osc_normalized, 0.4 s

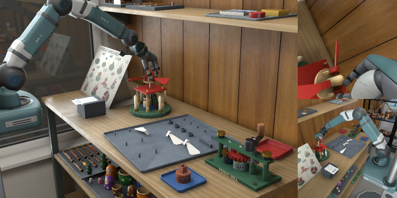R 726 49 189, 13 -21 -97, 93 35 5, 10, tips 16 29 124, 15 64 126, 6 44 70. Base. Camera -173 -1428 637, 48 82 -31, 86 -51 -3

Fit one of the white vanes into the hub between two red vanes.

[-0.014, 0.002, 0.116, 0.005, 0.015, -0.014, 0.81, 0.000, 0.000, 0.000, 0.000, 0.000, 0.000, 0.000, -0.004, 0.010, 0.000, 0.000, 0.000]
